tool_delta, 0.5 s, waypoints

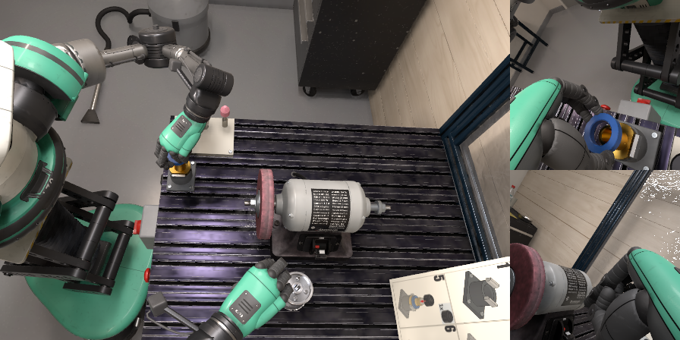R 82 662 154, 43 71 55, 53 -70 49, 0, tips 21 44 80, 17 48 125, 6 44 75, -10 40 66, -22 39 60. L -121 772 438, -1 100 1, 70 0 71, 43, tips 15 -18 124, 24 -76 125, 6 -75 125, -10 -42 56, -22 -41 51. Base. Camera 893, 7 88 46, 100 -8 0

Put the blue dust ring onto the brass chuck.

R500500500t500500500i500500500m500500500r500500500l500500500 L497500508500501500485t501483497i499509499m500509498r500500500l501501501
